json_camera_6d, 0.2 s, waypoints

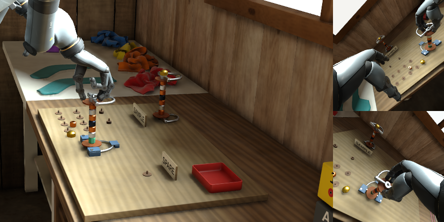R -204 -44 1521, -8 95 31, 93 -4 35, 32, tips 16 23 123, 26 71 125, 6 71 124, -13 40 67. L -365 -177 1687, -7 95 31, -97 0 -24, 96, tips 17 13 122, 29 -106 123, 6 -107 125, -18 -107 121. Base. Camera 630, 7 -95 -32
{"right": {"position": [-0.204, -0.044, 1.521], "rotation": [-0.346, -0.313, 0.884, 0.935, -0.037, 0.353], "gripper": 0.032, "thumb": [0.016, 0.023, 0.123], "index": [0.026, 0.071, 0.125], "middle": [0.006, 0.071, 0.124], "ring": [-0.013, 0.040, 0.067]}, "left": {"position": [-0.365, -0.177, 1.687], "rotation": [0.231, 0.322, -0.918, -0.970, 0.005, -0.243], "gripper": 0.096, "thumb": [0.017, 0.013, 0.122], "index": [0.029, -0.106, 0.123], "middle": [0.006, -0.107, 0.125], "ring": [-0.018, -0.107, 0.121]}, "base": [0.000, 0.000, 0.000]}

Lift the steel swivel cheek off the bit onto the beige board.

{"right": {"position": [-0.205, -0.042, 1.521], "rotation": [-0.348, -0.312, 0.884, 0.934, -0.038, 0.354], "gripper": 0.032, "thumb": [0.017, 0.022, 0.123], "index": [0.026, 0.070, 0.125], "middle": [0.006, 0.071, 0.124], "ring": [-0.013, 0.041, 0.066]}, "left": {"position": [-0.365, -0.177, 1.687], "rotation": [0.231, 0.322, -0.918, -0.970, 0.004, -0.243], "gripper": 0.096, "thumb": [0.017, 0.013, 0.122], "index": [0.029, -0.106, 0.123], "middle": [0.006, -0.107, 0.125], "ring": [-0.018, -0.107, 0.121]}, "base": [0.000, 0.000, 0.000]}
